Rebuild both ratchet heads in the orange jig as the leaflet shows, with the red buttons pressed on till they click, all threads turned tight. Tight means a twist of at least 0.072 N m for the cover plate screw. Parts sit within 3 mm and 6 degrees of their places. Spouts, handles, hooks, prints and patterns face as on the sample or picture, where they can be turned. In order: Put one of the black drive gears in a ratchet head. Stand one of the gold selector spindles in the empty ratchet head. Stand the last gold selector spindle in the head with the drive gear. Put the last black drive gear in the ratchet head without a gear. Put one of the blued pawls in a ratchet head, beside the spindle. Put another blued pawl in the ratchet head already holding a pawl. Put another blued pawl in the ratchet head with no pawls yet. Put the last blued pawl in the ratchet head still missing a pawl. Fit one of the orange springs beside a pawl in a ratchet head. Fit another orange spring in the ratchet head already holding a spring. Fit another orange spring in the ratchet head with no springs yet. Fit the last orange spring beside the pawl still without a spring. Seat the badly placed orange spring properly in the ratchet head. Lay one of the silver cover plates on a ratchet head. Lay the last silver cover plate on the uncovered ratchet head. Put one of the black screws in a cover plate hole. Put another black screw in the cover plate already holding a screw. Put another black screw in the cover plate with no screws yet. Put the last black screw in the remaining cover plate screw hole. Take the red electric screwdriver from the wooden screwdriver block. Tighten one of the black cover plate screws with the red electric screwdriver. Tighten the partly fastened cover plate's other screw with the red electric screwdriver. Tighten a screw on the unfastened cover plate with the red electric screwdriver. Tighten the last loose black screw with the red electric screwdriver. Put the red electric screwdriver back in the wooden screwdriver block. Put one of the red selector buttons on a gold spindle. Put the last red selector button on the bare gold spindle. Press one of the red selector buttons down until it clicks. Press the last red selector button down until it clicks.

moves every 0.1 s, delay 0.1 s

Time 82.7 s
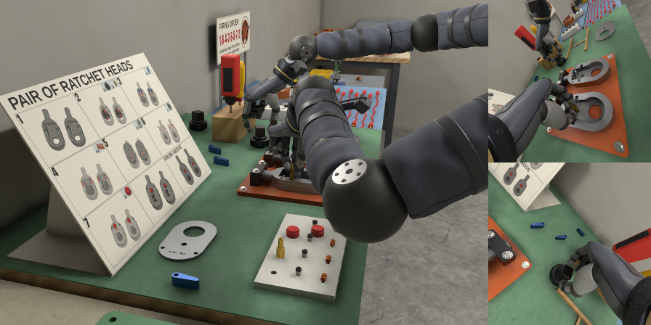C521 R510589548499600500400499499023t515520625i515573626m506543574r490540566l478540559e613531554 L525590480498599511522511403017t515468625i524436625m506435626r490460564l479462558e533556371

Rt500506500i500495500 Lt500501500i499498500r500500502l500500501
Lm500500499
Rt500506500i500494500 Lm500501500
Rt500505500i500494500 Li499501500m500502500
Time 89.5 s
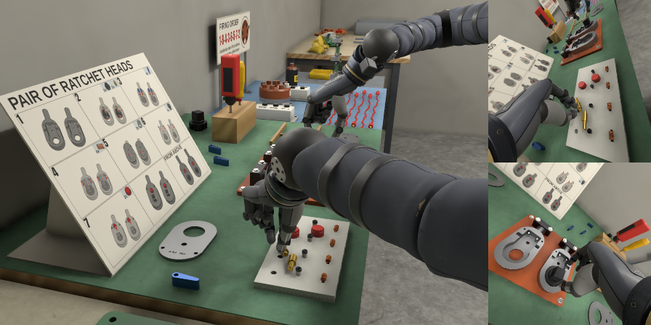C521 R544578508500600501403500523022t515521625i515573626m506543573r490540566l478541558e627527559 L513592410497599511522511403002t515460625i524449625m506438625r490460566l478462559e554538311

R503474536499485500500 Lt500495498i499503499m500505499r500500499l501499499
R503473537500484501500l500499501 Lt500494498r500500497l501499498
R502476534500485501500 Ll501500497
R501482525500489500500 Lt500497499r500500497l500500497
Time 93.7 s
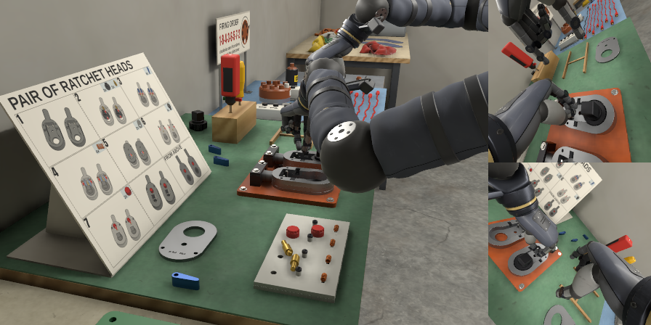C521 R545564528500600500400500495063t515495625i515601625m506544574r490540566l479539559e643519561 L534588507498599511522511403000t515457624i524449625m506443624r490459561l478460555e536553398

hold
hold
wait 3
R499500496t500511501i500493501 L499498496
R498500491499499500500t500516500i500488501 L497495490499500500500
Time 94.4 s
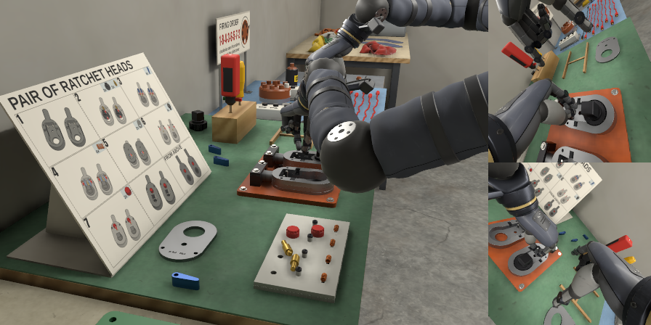C521 R545564528500600500400500495071t515488623i515604624m506544574r490540566l479539559e643519561 L534588507498599511522511403000t515457624i524449625m506443624r490459561l478460555e536553398

R495500479497499500500t500514499i500488501e488498500 L493489477
R491500467495499499500t500510494i500493499 L489483466499500500500
R488499457495498499500t500512486i500491489 L486479457498500499500
R487500452494498500500t500511485i500489485 L486477453
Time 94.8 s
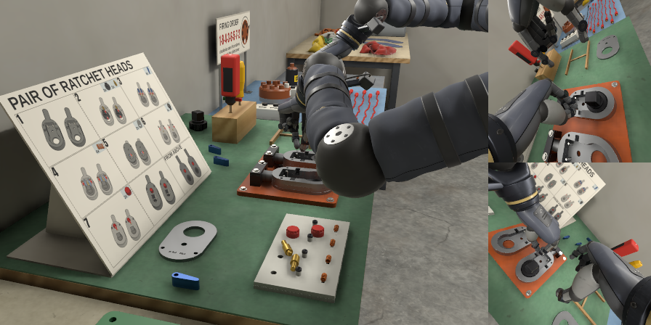C521 R542564517500600495400500494045t516507621i515590625m506544574r490540566l479539559e635519561 L530582496497599510522510403000t515457624i524449625m506443624r490459561l478460555e532551386

R487500451493498500500t501511488i501490483 L486476452498500499500
R487500452493498499500t501511495i501491491 L486476452e491484459
R487500452493498500500t501513498i501490496 L486476453497500499500
R487500452493499500500t501511499i501489499 L485476452
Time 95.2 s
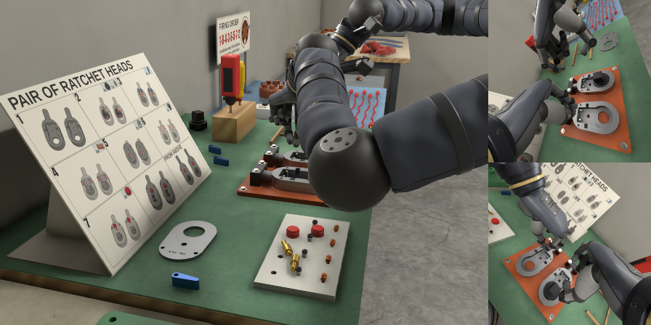C521 R537564496501599485400500490023t517522607i516575608m506544574r490540566l479539559e620523557 L524572475498600507523508403000t515457624i524449625m506443624r490459561l478460555e528545368

R487500451493498500500i502488500 L485477452498501499500
R487500451493498500500i501495500e463505484 L485477452498501499500
R487501452494498500500t500502500i500495500 L486476453497500499500
R487502452494498500500t500494500i500498499m500500499 L486476453
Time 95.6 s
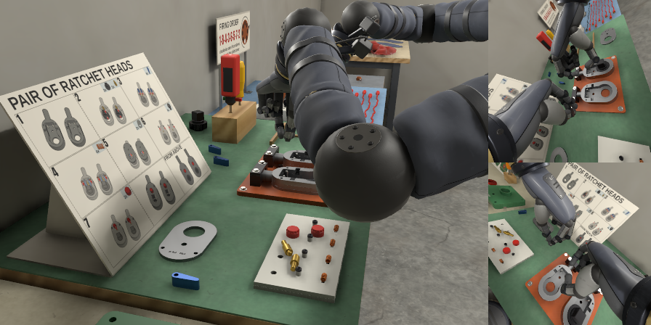C521 R531564474502597475401499488008t517531606i518564608m506544574r490540566l479539559e604526551 L518562454499600505522505403000t515457624i524449625m506443624r490459561l478460555e529539351

R488508453493498499500t500497499i501496499m500500497r500500497l500501498 L486476453498500500500
R488515454493499499500t500502500i500499500m499500500r499500500l500500501 L486477453498500499500
R488522455494499500500t500503501m500500501r500500501l500500501 L487478456498500499500
R488527457494498501500t500504501 L488481461498500499500
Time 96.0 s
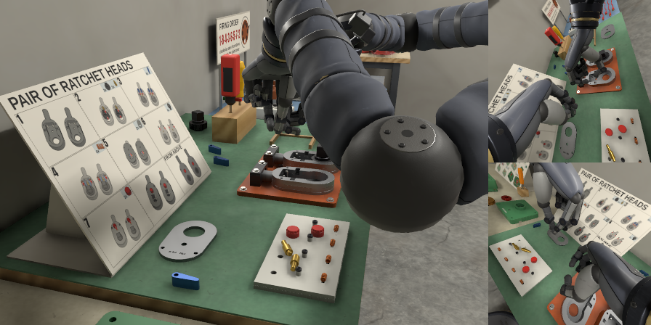C521 R525569454504594466401499486007t517530606i518561607m506543573r490540565l478539559e590534540 L512552434500600502523502403000t515457624i524449625m506443624r490459561l478460555e533533336

R489529459494498500500t500500499i500498500r501500500e481523473 L491487474
R489529459494499500500t500502498i500496499m500500497r500500497l501501498e483523472 L495493487
R489529459494499500500t500500499i500499500m500500501r500500499l501500500e485524470 L499497495499500500500
R489529459494499500500t500503499i500498499m500500499r500500498l500500498e487524469 L500499499
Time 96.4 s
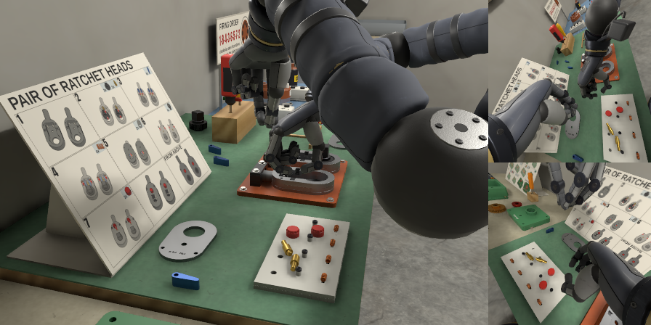C521 R520581435505591458401498483004t517532605i518559607m506543572r490540565l479539559e583544527 L509547424500600501523501403000t515457624i524449625m506443624r490459561l478460555e535530331

R489527461494499500500t500500501i500502501m500500502r500500502l500500501
R490524465495499501500t500500501l500500501
R493517477497499501500
R497509488498500500500
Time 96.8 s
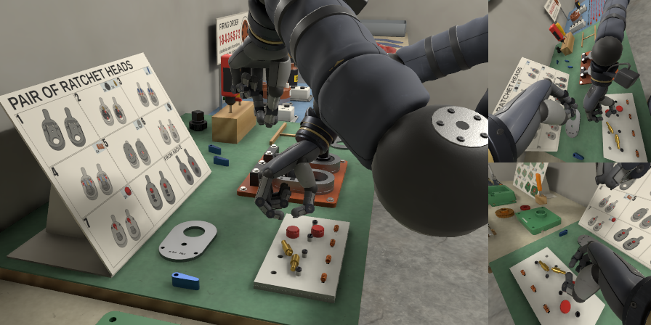C521 R516592419507587451402497481004t517533606i518561608m506543574r490540566l479539559e579552516 L509547424500600500523500403000t515457624i524449625m506443624r490459561l478460555e535530331

R499503496
hold
hold
hold
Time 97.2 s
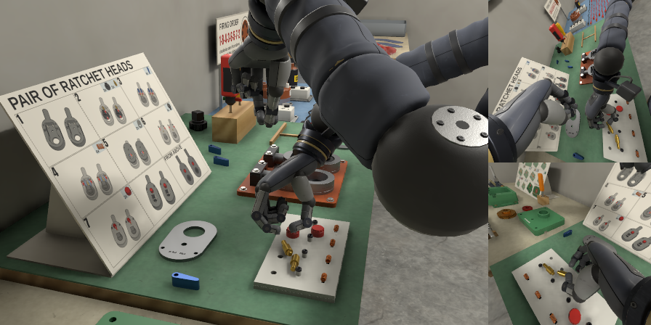C521 R515594417507587450402497481005t517533606i518561608m506543574r490540566l479539560e579553514 L509547424500600500523500403000t515457624i524449625m506443624r490459561l478460555e535530331

R500501501
R500502501500501500500
R500505501
R501507500
R501508500
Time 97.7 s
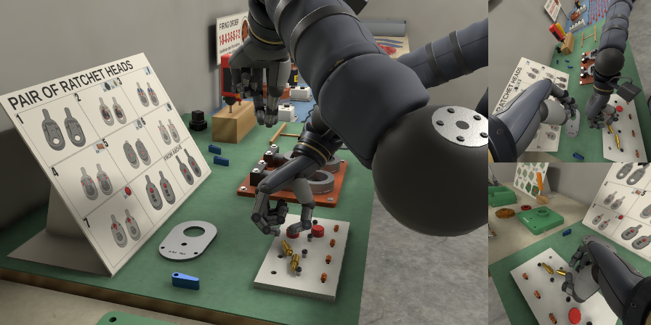C521 R516596417506587450402497482005t517533606i518561608m506543574r490540566l479539560e579554514 L509547424500600500523500403000t515457624i524449625m506443624r490459561l478460555e535530331

R500508500
R500508500
R500508500
R500506500
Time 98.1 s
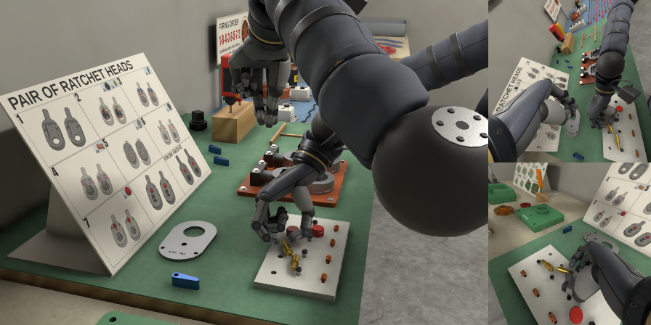C521 R515600417506587450402497482005t517533606i518561608m506543574r490540566l479539560e580556514 L509547424500600500523500403000t515457624i524449625m506443624r490459561l478460555e535530331

R500503500
hold
hold
Rt500505500i500495500
hold
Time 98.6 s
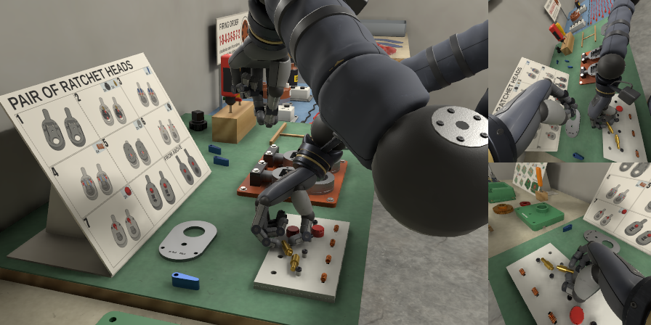C521 R515600417506587450402497482004t517533606i518561608m506543574r490540566l479539560e580556513 L509547424500600500523500403000t515457624i524449625m506443624r490459561l478460555e535530331

Ri500495500
Ri501495500
Rt500497500i500499499
Rt500499499i500498498m500500499r500500499l500500499
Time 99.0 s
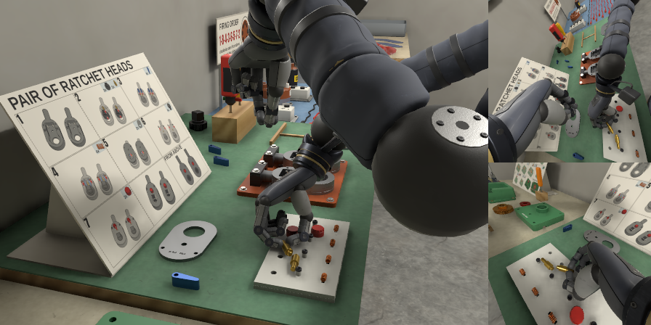C521 R515600417506587450402497482000t517537607i519555609m506543574r490540566l479539560e580556513 L509547424500600500523500403000t515457624i524449625m506443624r490459561l478460555e535530331

Rt500501498i500498498m500500497r500500497l500500497
Rt501503498i501496498
Rt500502499i500497499m500500497r500500497
Rt500501500m500500497r500500497l501501498
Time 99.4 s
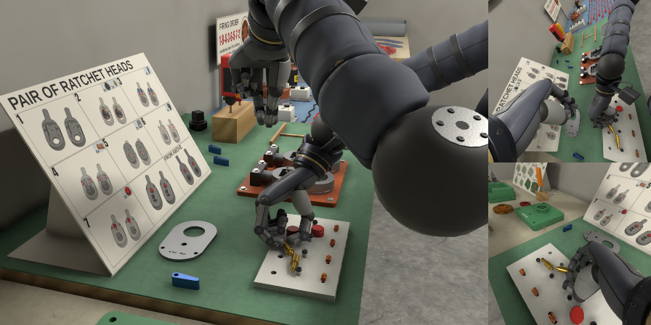C521 R515600417506587450402497482000t518536606i519554607m507543571r490540564l479539557e580556513 L509547424500600500523500403000t515457624i524449625m506443624r490459561l478460555e535530331

Rm500500497
Ri500498499r500501498l500501498
hold
R500498500
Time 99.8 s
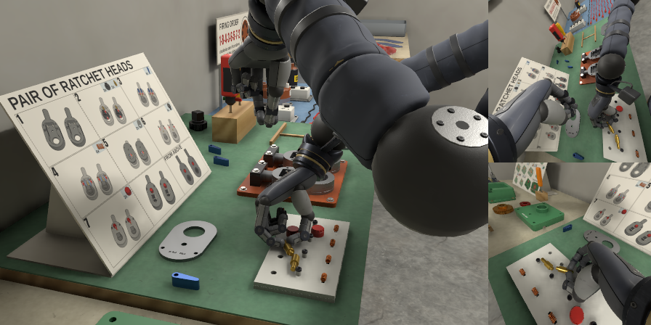C521 R515600417506587450402497482000t517535606i519554607m507543568r490541561l479540555e580556514 L509547424500600500523500403000t515457624i524449625m506443624r490459561l478460555e535530331

R501495500
R501493499
R500493499
R500492499
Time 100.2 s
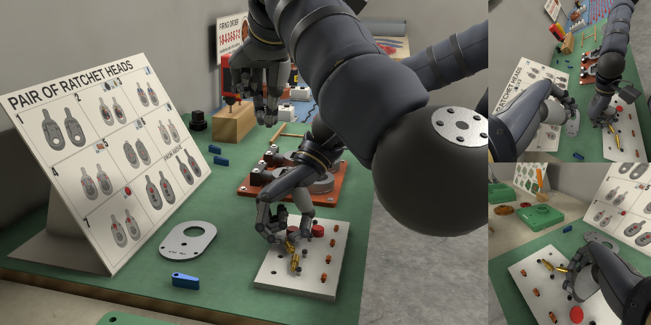C521 R516598417506587450402497482000t517535606i519554607m507543568r490541561l478540555e580555514 L509547424500600500523500403000t515457624i524449625m506443624r490459561l478460555e535530331

R500492500e497494502
R500492501e497493503
R500493501
R500493501
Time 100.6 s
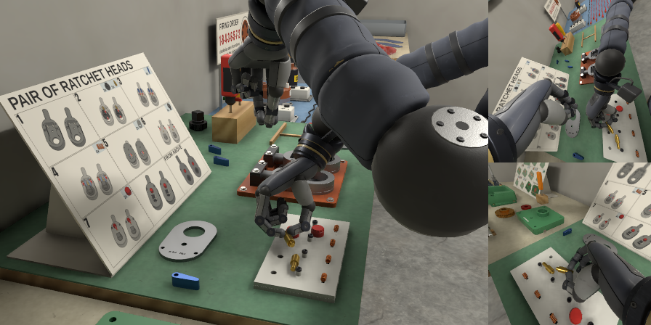C521 R516594417506587450402497482000t517535606i519554607m507543568r490541561l478540555e579553515 L509547424500600500523500403000t515457624i524449625m506443624r490459561l478460555e535530331

R500493501
R500494501
R500496500
hold
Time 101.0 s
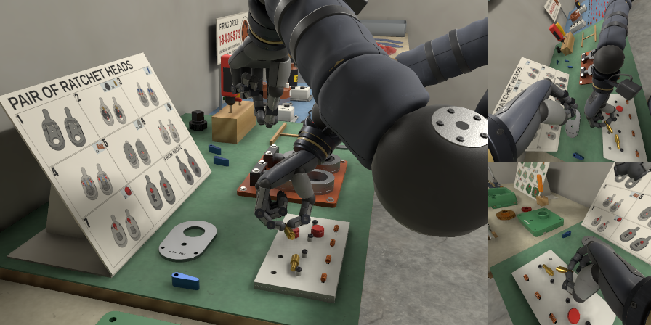C521 R515592417506587450402497482000t517535606i519554607m507543568r490541561l478540555e579552515 L509547424500600500523500403000t515457624i524449625m506443624r490459561l478460555e535530331

hold
hold
R501499502501500501500
R501498504502500501500
R502495508505500501500
